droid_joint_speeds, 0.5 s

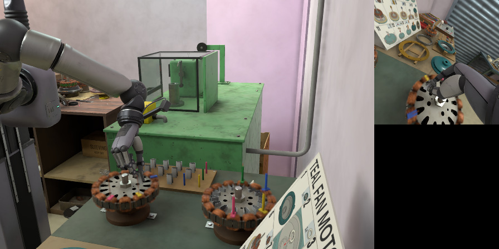R joints 137 39 25 102 89 83 -17, 502 -323 117, 31 -12 -94, -36 -93 0, 1, tips 13 30 104, 13 50 105, 5 37 59, -8 34 53. Torso joints 709. Base. Camera 712 -982 449, -13 94 -31, 99 13 -3

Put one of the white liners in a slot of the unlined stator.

[-0.04, 0.00, -0.01, -0.01, -0.02, -0.03, 0.02, 1.00, 0.000, 0.000, 0.000, 0.000, 0.000, 0.000, 0.000, 0.000, 0.000, 0.000, 0.000, 0.000, 0.000, 0.000, 0.000, 0.000]
